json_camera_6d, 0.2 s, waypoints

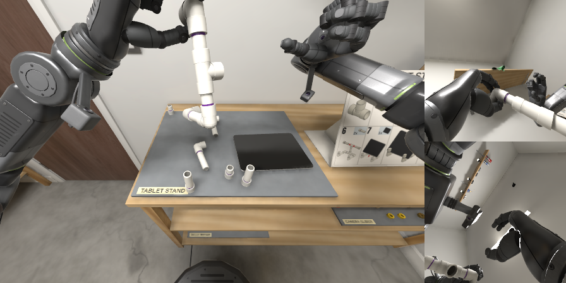R 142 -151 204, -87 19 -45, 49 23 -84, 52, tips 15 13 124, 24 80 126, 6 80 125, -10 40 66, -21 39 60. L -29 -187 204, 87 -27 41, -22 52 83, 25, tips 15 -27 124, 24 -68 125, 6 -66 124, -10 -43 56, -22 -42 51. Base. Head 0 35. Camera 408, 0 -71 -71
{"right": {"position": [0.142, -0.151, 0.204], "rotation": [0.058, 0.956, 0.289, 0.487, 0.225, -0.844], "gripper": 0.052, "thumb": [0.015, 0.013, 0.124], "index": [0.024, 0.080, 0.126], "middle": [0.006, 0.080, 0.125], "ring": [-0.010, 0.040, 0.066], "little": [-0.021, 0.039, 0.060]}, "left": {"position": [-0.029, -0.187, 0.204], "rotation": [0.432, 0.812, -0.393, -0.225, 0.518, 0.825], "gripper": 0.025, "thumb": [0.015, -0.027, 0.124], "index": [0.024, -0.068, 0.125], "middle": [0.006, -0.066, 0.124], "ring": [-0.010, -0.043, 0.056], "little": [-0.022, -0.042, 0.051]}, "base": [0.000, 0.000, 0.000], "head": [0.000, 0.610]}

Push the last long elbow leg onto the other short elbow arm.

{"right": {"position": [0.143, -0.157, 0.199], "rotation": [0.059, 0.965, 0.255, 0.503, 0.192, -0.842], "gripper": 0.053, "thumb": [0.015, 0.013, 0.125], "index": [0.024, 0.080, 0.126], "middle": [0.006, 0.080, 0.125], "ring": [-0.010, 0.040, 0.066], "little": [-0.021, 0.039, 0.060]}, "left": {"position": [-0.034, -0.189, 0.203], "rotation": [0.432, 0.812, -0.393, -0.224, 0.519, 0.825], "gripper": 0.010, "thumb": [0.017, -0.042, 0.120], "index": [0.023, -0.060, 0.123], "middle": [0.006, -0.060, 0.123], "ring": [-0.010, -0.043, 0.056], "little": [-0.021, -0.042, 0.051]}, "base": [0.000, 0.000, 0.000], "head": [-0.002, 0.611]}
